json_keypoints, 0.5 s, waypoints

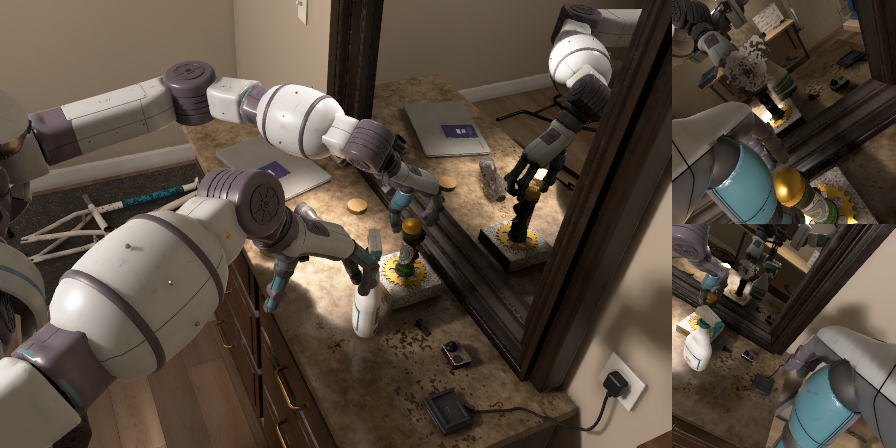R 578 -382 1325, 0 0 -100, 100 0 0, 119, tips 21 -14 152, 30 130 154, 6 130 155. L 939 -69 1104, 3 1 -100, -100 1 -3, 58, tips 21 -18 153, 29 -96 155, 6 -97 154. Base. Camera 314 -1003 2052, 32 68 -66, 92 -38 5
{"right": {"points": [578.0, -381.9, 1444.7, 508.4, -382.1, 1324.8, 647.4, -382.1, 1324.7], "thumb": [21.3, -13.6, 151.9], "index": [30.0, 129.6, 153.6], "middle": [5.7, 130.3, 154.5]}, "left": {"points": [935.3, -69.4, 1223.5, 899.7, -68.3, 1102.4, 978.2, -68.8, 1104.7], "thumb": [21.4, -17.8, 153.4], "index": [29.4, -96.2, 154.5], "middle": [5.6, -97.1, 154.2]}, "base": [0.0, 0.0, 0.000]}

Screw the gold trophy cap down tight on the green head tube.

{"right": {"points": [577.7, -383.7, 1444.3, 508.2, -383.7, 1324.3, 647.2, -383.7, 1324.3]}, "left": {"points": [936.6, -69.2, 1223.4, 920.6, -91.1, 1102.4, 958.5, -41.5, 1104.5], "thumb": [21.4, -25.6, 153.4], "index": [29.4, -86.7, 154.5], "middle": [5.6, -88.5, 154.2]}, "base": [-0.1, 0.1, 0.000]}
